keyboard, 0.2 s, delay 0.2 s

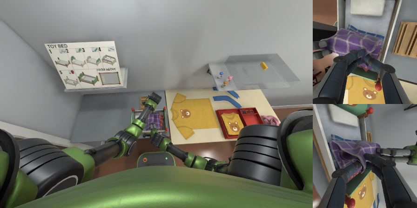R -38 896 285, -20 50 84, 1 -86 51, 0, tips 0 -8 146, 12 5 147, -12 6 148. L -40 895 401, -10 96 -28, -9 27 96, 0, tips 0 4 147, 12 -7 148, -12 -8 147. Base. Camera 1063, 0 88 47, 100 0 0

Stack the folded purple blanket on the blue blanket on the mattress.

R> d9 f6 w1 L> d9 f8 w1 l1
